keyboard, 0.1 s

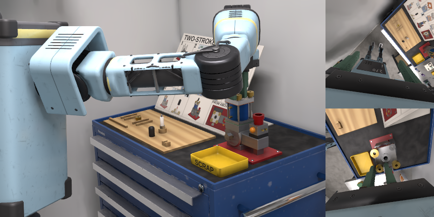R 186 385 1360, 0 100 -1, 86 1 52, 26. L -305 80 1588, 0 100 0, 93 0 -38, 110. Base. Camera 558, -2 29 96, 100 6 0

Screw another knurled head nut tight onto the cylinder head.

R> a1 r1 s1 q11
